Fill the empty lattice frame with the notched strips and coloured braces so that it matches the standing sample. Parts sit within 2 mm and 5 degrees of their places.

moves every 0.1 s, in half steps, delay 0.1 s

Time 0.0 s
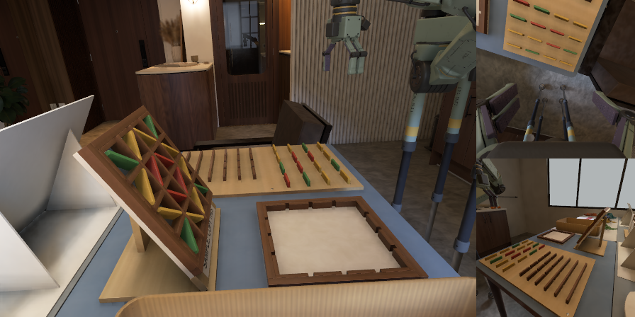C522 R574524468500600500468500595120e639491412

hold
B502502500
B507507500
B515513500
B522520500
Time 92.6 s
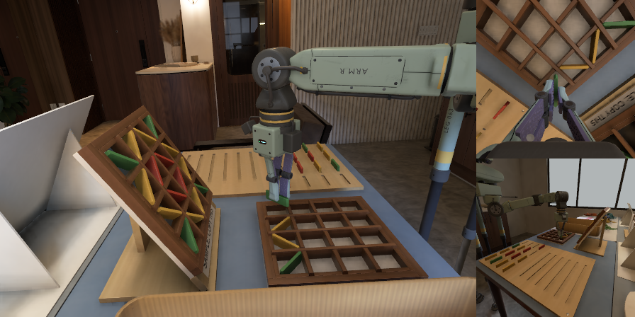C522 R515573379500600500430500428006e598515344

R500508500
hold
R500502500
hold
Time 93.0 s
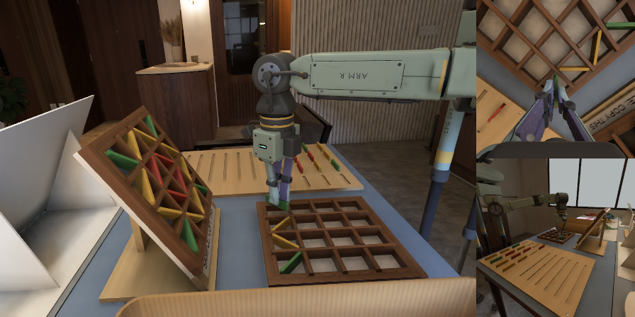C522 R515574379500600500430500428006e599515344

hold
R501504502
R501506502502498499500
R500508500
R500510500500500500500
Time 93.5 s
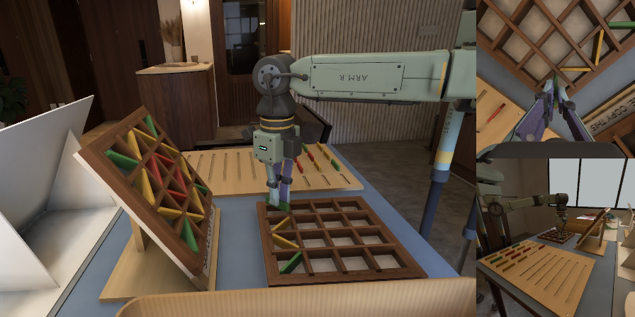C522 R515575379500600500431500428006e599516344

R500512500
R500512500
R500510500
R500508500
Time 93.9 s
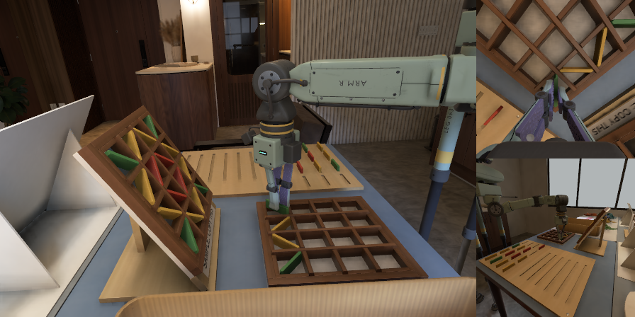C522 R515577379500600500431500428006e598517344

hold
R500502500
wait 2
R500500500500500500515
hold
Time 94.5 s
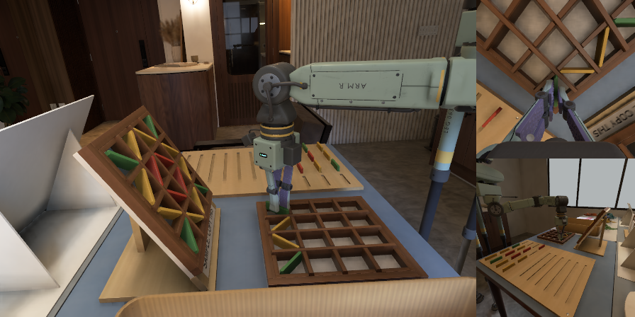C522 R515578379500600500431500428006e598517344

hold
R500500500
hold
hold
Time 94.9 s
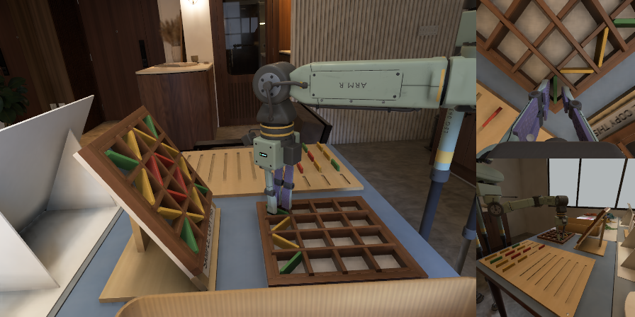C522 R515578379500600500431500428021e598517344

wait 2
R500488500
R501474502
R508466514500510500500
R519470528500520500500
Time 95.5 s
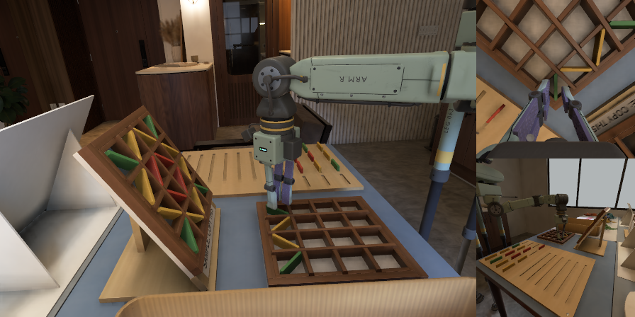C522 R516574380500600500429500430021e599515344

R532478551500524500500
R542486568500524500500
R547494577500524500500
R549500576500524500500
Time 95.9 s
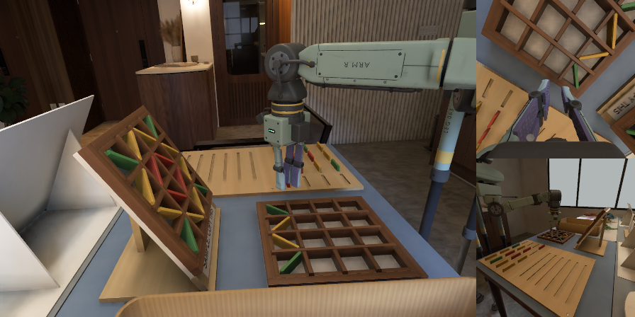C522 R523570392500600500418499442021e600513344

R550500578502524499500
R548500579502524499500
R548500579501524497500e483502510
R548500579501524497500e478504513
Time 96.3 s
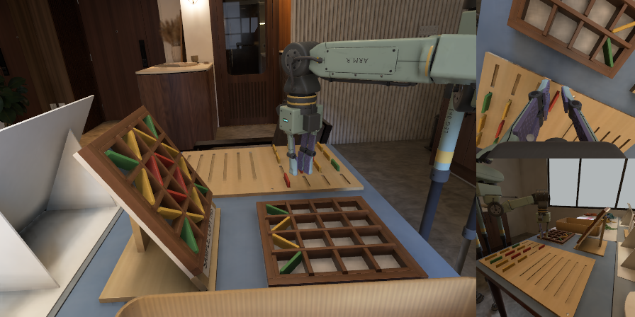C522 R534571408499600500409499458021e599512345

R549500576502524499500
R550500578500524500500
R547504577500524500500
R546508575502524499500
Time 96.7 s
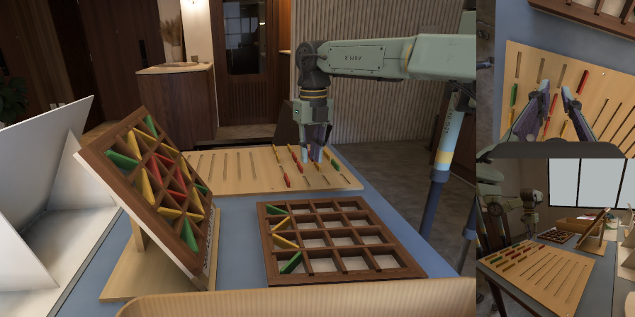C522 R544570425499600499403499475021e594511348

R542514564502524499500
R530518547502522499500
R521520532502520499500
R510520517500518500500
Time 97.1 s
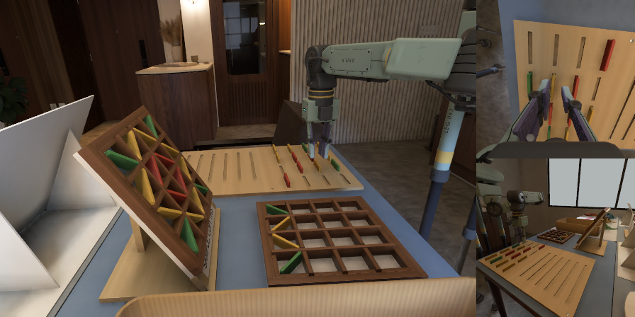C522 R552574438500600500400500492021e587512353

R504516507
R501510502
hold
hold
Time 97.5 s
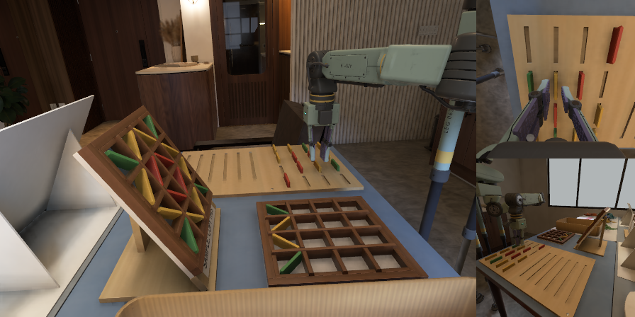C522 R553577439500600500400500498021e585513355

hold
hold
R500514500
R500528500
R500526500
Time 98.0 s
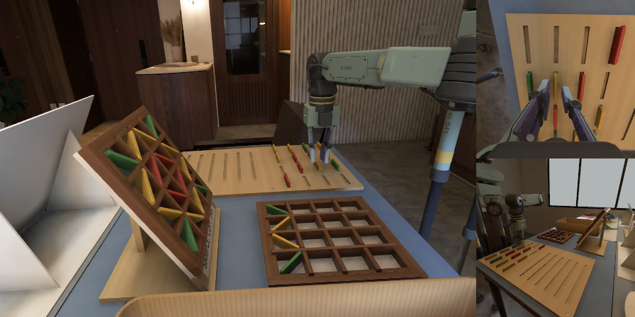C522 R553579439500600500400500498021e585514354

R500516500501502497479
R500508500
R500506500500500500500
hold
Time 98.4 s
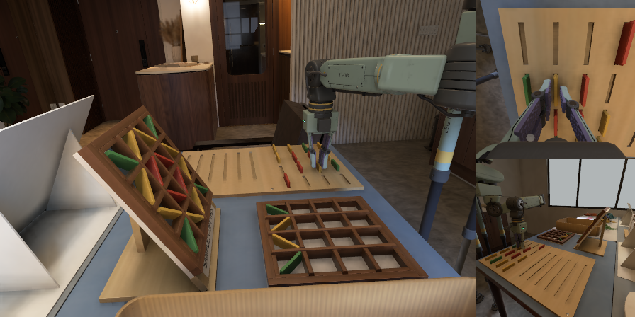C522 R553582439501600500400501499011e585516354

hold
R499476498
R498452497500498500500
R496442486500492500500
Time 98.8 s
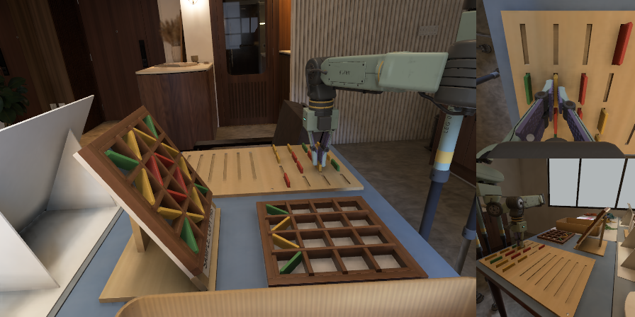C522 R553579439500600500400500498006e585515354

R493446467500484500500
R486462441500480500500
R482476420500482500500
R476488403500482500500
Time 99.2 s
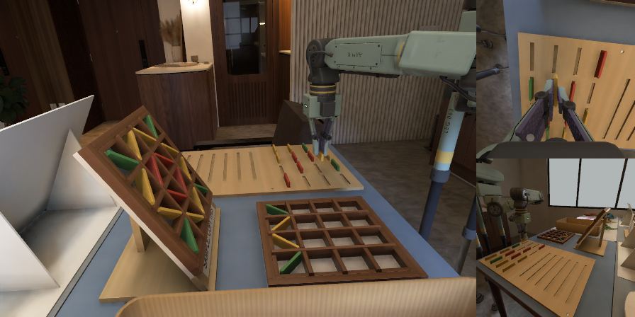C522 R551569430500600500401500487006e591510351

R475496397499480498500
R474500395499480498500
R474502395498480501500
R474502395498480501500
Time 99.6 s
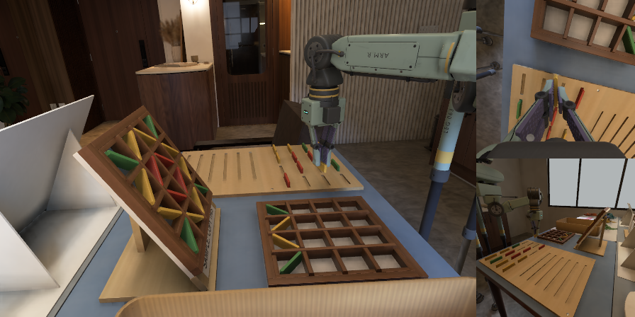C522 R545568407501600501404501473006e605512342

R474500395498482501500
R475500397498482501500
R474500395498480501500
R474500395498480501500
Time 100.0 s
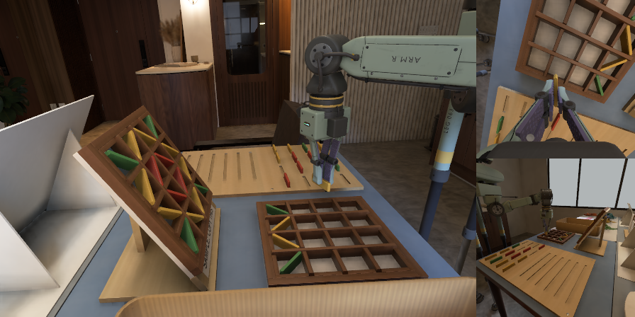C522 R540568385500600501409501459006e615514337

R474500395498482501500
R475500394500482500500
R475500394500480500500
R475504401498480501500
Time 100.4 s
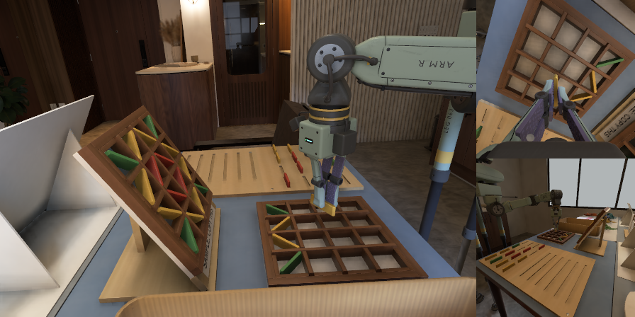C522 R534568362500600501415501447006e620515335

R477508412497480499500
R481512428497480499500
R486516448498482501500
R490518467498482501500
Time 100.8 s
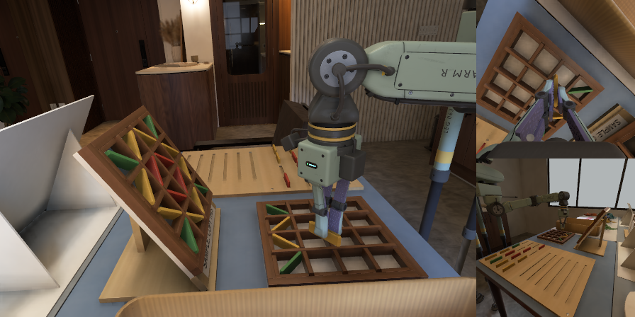C522 R530570344501600501424501435006e619517335

R493516481498484501500
R498514492
R499512498
R500508500
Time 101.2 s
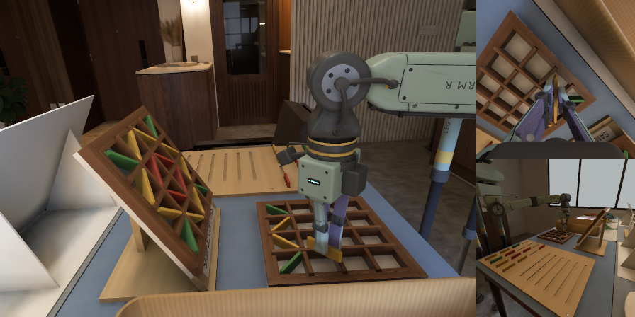C522 R529573340500600500430500428006e619518335

R501506502
hold
hold
hold
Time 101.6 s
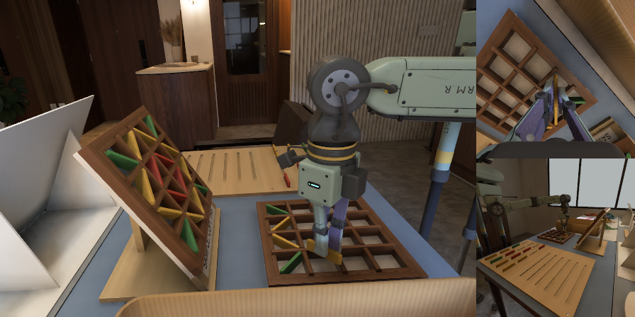C522 R529574340500600500430500428006e619519334

R500502500
R498504501500498500500
R498508501
R500510500
R500512500
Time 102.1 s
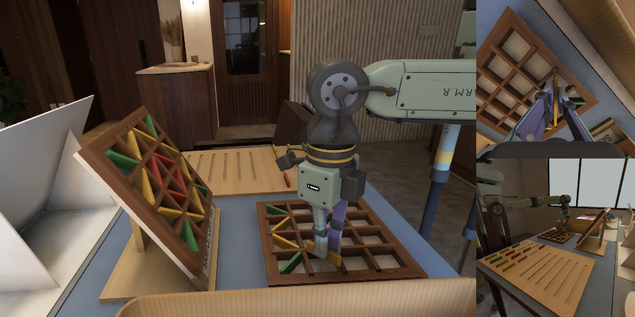C522 R529576341500600500431500428006e618519334

R500512500
R500510500
R500508500
R500506500
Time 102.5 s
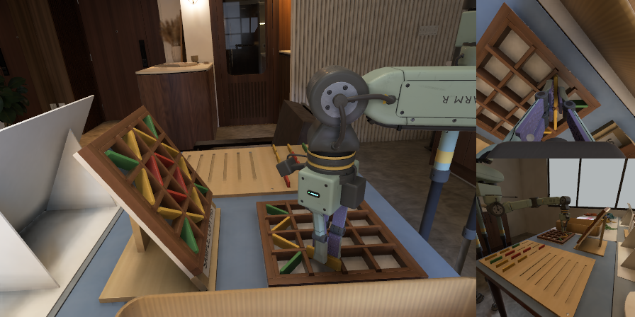C522 R529578340500600500431500428006e619520334

hold
hold
hold
R500498500500500500515
Re502506499
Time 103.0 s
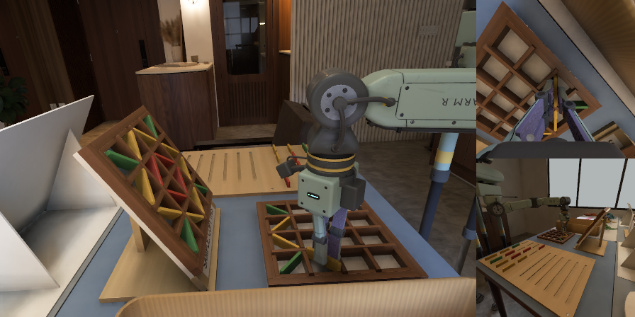C522 R529578340500600500431500428006e619521334

hold
hold
hold
hold
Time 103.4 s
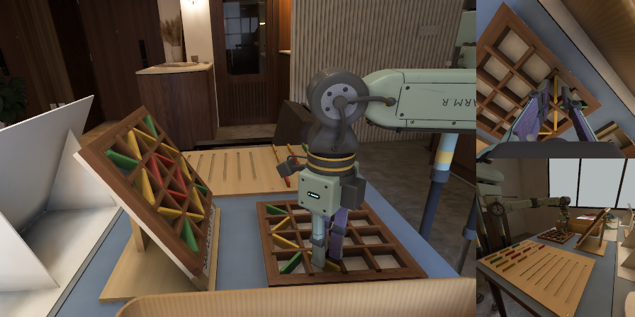C522 R529578340500600500431500428021e619521334

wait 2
R500486500
R499474503500502500500
R499468514500510500500
R498472533500520500500
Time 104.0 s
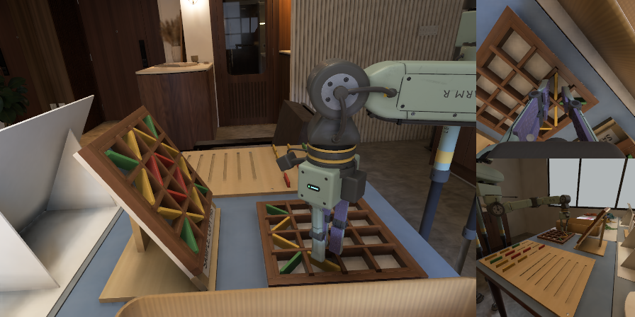C522 R529574342500600500429500430021e619519334

R498478561500524500500
R498486584500524500500
R499494598500524500500
R497498603500524500500
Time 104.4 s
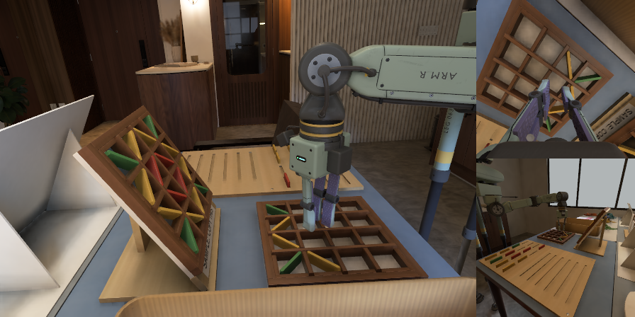C522 R528571355500600500419500442021e617517335

R496500609502524499500
R496500609502524499500
R497500610500524500500
R500500611500524500500
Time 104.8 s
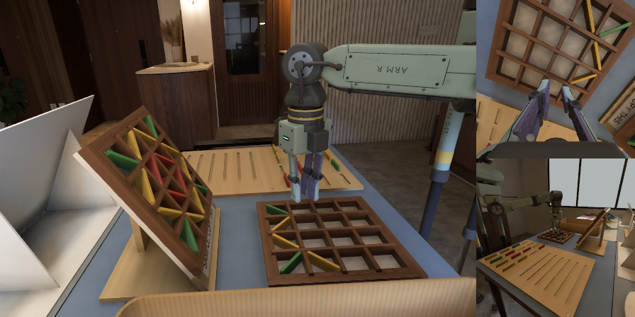C522 R528570379500600500409500458021e610516338

R499500609502524499500
R498502608502524499500
R496504601502524499500
R498508592500524500500
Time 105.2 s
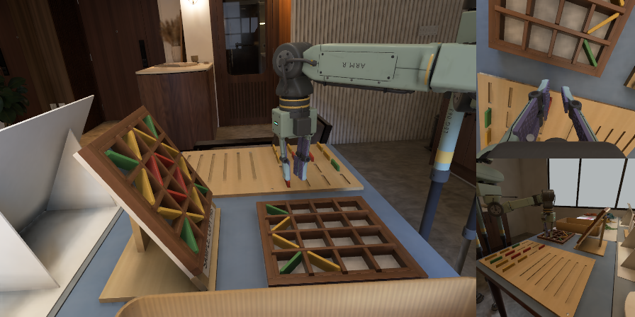C522 R527571403500600500403500475021e598515344

R499512574501524502500
R500518556503522501500
R500520535502520499500
R499520519500516500500
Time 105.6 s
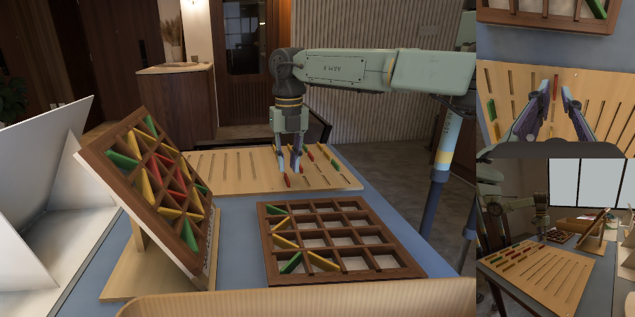C522 R527574417500600500400500492021e589516351

R501516509500510500500
R499510503
hold
hold
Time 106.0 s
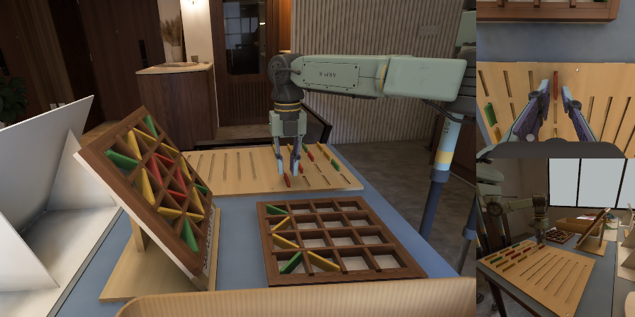C522 R527577419501600500400501498021e587518352

hold
R502514499
R502528499
R500528500
R500516500501500502479e499516498
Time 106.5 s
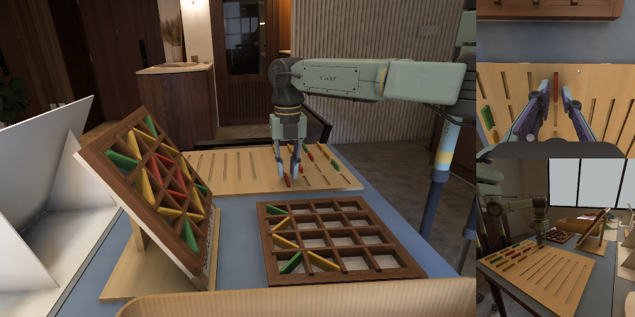C522 R527580419501600500400501498021e587520351

R500508500
R500504500500500500500
hold
hold
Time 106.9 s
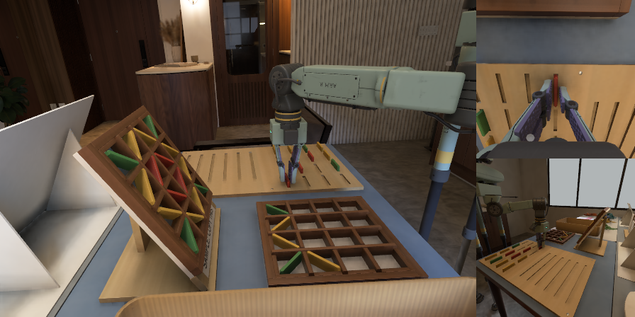C522 R527582419500600500400500498009e587522351

hold
hold
hold
R500476500
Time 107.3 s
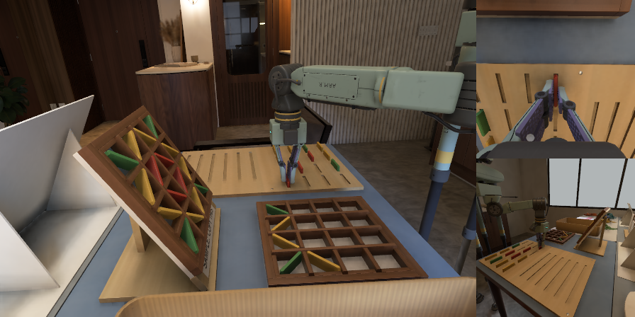C522 R527582419500600500400500498006e587522351

R501452497500498500500
R502442483500488500500
R500448465500478500500
R500462440500474500500
